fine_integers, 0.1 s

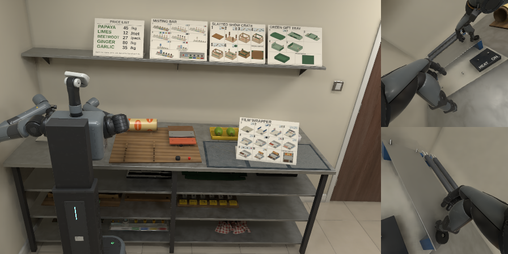R 716 116 102, 6 3 -100, 87 48 7, 39, tips 19 19 124, 26 74 125, 6 75 124, -13 40 67. L 490 302 195, -1 0 -100, -100 0 1, 53, tips 17 1 124, 28 -93 125, 6 -44 75, -13 -40 67. Base. Camera -1492 -458 1131, 90 -9 -43, -8 -100 6
71634,11558,10235,15760,26731,926,3864,1875,1927,12397,2602,7431,12473,560,7450,12440,-1307,3986,6690,48970,30207,19505,22199,-22144,-179,5272,1708,66,12365,2780,-9334,12547,560,-4380,7538,-1311,-4036,6713,0,0,0

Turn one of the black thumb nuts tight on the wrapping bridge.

72718,9609,10246,15750,26706,961,3466,1678,2279,12337,2605,7353,12470,560,7488,12436,-1326,4026,6651,49031,30055,19541,22197,-22147,-193,5248,1716,73,12364,2752,-9333,12549,560,-4454,7492,-1312,-4035,6723,0,0,0
